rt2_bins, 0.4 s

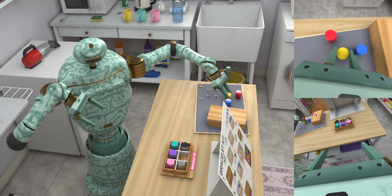R 398 -98 1101, 45 64 -62, 80 -60 -4, 110. L 375 670 913, 52 34 -78, 54 -84 -1, 34. Base. Camera 1511 -267 2013, -74 28 -61, 42 91 -8

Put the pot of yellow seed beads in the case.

0 128 128 128 128 128 128 0 129 126 157 128 128 128 255 128 128 128
